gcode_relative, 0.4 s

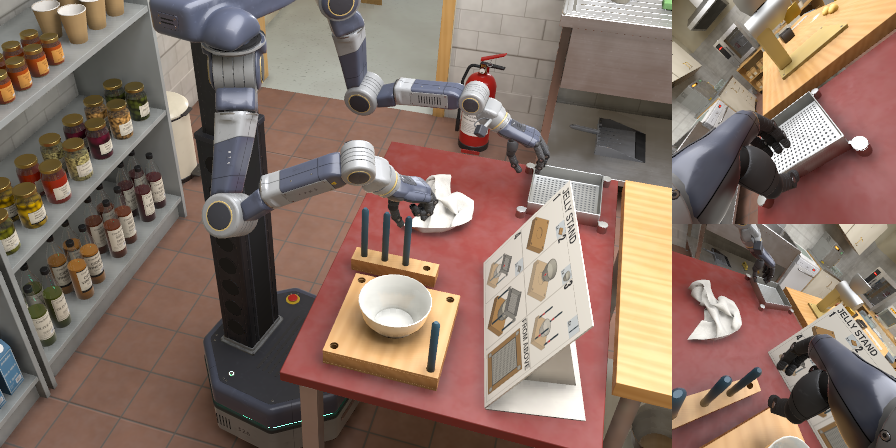R 463 -149 202, 7 9 -99, 59 80 12, 36, tips 15 22 124, 23 72 125, 6 72 125, -10 41 66, -22 39 60. L 593 316 85, 26 5 -97, -95 -18 -26, 32, tips 15 -23 124, 21 -71 125, 5 -70 125, -12 -71 121, -28 -73 109. Base. Camera 916 -1296 1205, -37 67 -64, 88 48 0

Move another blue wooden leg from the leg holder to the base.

T1 G91 G1 X-15.5 Y23.7 Z-0.3 A-0.1 B-0.1 C1.1 S35.7
T2 G91 G1 X0.0 Y0.0 Z0.0 A0.0 B0.0 C0.0 S31.8
